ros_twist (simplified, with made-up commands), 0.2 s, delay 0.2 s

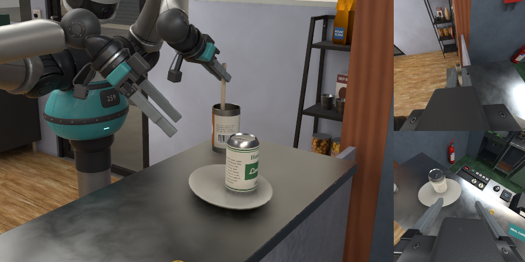R 468 -219 1419, 59 37 -72, 54 -84 1, 80. L 360 115 1435, 5 80 -59, 100 -7 0, 10. Camera 997 -873 1679, -56 77 -31, 81 59 1

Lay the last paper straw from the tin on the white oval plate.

right_twist: {linear: {x: 0.000, y: 0.000, z: 0.000}, angular: {x: 0.00, y: 0.00, z: 0.00}}
right_gripper: {position: 0.080}
left_twist: {linear: {x: 0.018, y: -0.039, z: 0.086}, angular: {x: -0.39, y: -0.18, z: 0.19}}
left_gripper: {position: 0.008}
